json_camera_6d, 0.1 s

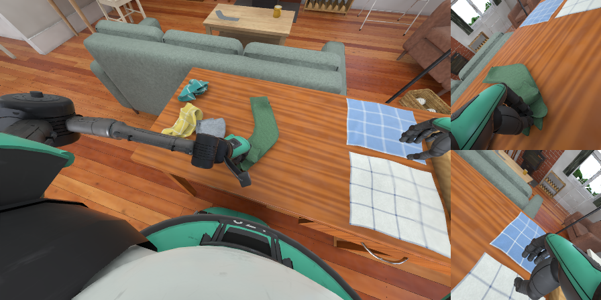R 513 -8 417, 3 46 89, 26 -86 44, 40, tips 15 19 124, 21 74 125, 4 74 125, -12 75 121, -28 77 109. L 48 36 523, 4 48 88, -70 64 -31, 0, tips 14 -40 125, 20 -53 126, 4 -51 125, -13 -47 122, -27 -49 110. Base. Head 15 55. Camera 1277, -3 -47 -88
{"right": {"position": [0.513, -0.008, 0.417], "rotation": [-0.965, -0.214, 0.149, 0.259, -0.860, 0.439], "gripper": 0.040, "thumb": [0.015, 0.019, 0.124], "index": [0.021, 0.074, 0.125], "middle": [0.004, 0.074, 0.125], "ring": [-0.012, 0.075, 0.121], "little": [-0.028, 0.077, 0.109]}, "left": {"position": [0.048, 0.036, 0.523], "rotation": [0.711, 0.603, -0.362, -0.702, 0.639, -0.314], "gripper": 0.000, "thumb": [0.014, -0.040, 0.125], "index": [0.020, -0.053, 0.126], "middle": [0.004, -0.051, 0.125], "ring": [-0.013, -0.047, 0.122], "little": [-0.027, -0.049, 0.110]}, "base": [0.000, 0.000, 0.000], "head": [0.261, 0.961]}

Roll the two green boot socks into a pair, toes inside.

{"right": {"position": [0.513, -0.008, 0.418], "rotation": [-0.965, -0.214, 0.149, 0.259, -0.860, 0.440], "gripper": 0.039, "thumb": [0.015, 0.019, 0.124], "index": [0.021, 0.074, 0.125], "middle": [0.004, 0.074, 0.125], "ring": [-0.012, 0.075, 0.121], "little": [-0.028, 0.076, 0.109]}, "left": {"position": [0.049, 0.027, 0.515], "rotation": [0.718, 0.603, -0.347, -0.694, 0.583, -0.423], "gripper": 0.001, "thumb": [0.019, -0.076, 0.108], "index": [0.019, -0.033, 0.117], "middle": [0.005, -0.043, 0.121], "ring": [-0.013, -0.048, 0.122], "little": [-0.027, -0.050, 0.110]}, "base": [0.000, 0.000, 0.000], "head": [0.260, 0.961]}
